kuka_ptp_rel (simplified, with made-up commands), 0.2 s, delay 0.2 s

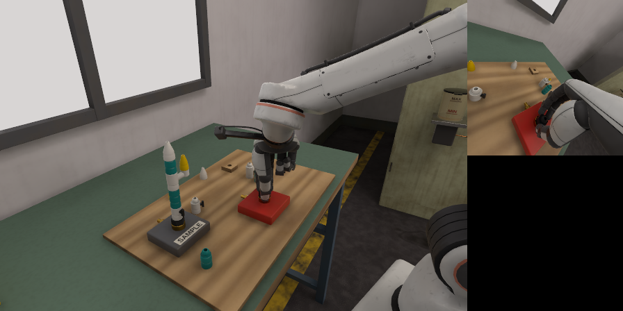R joints -26 -15 131 -60 68 72, 467 70 891, -1 0 -100, 72 -70 0, 21, tips 21 45 176, 33 88 177, 9 87 177, -13 57 85, -29 57 77. Torso joints 354. Camera 35 520 1290, 70 -57 -43, -64 -77 -2

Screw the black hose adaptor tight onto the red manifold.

PTP_REL {A1 -1.45, A2 5.80, A3 -5.41, A4 -2.15, A5 11.88, A6 8.47}
GRIP(5.6)
SET_little({little_x -0.4, little_y 0.7, little_z -1.8})
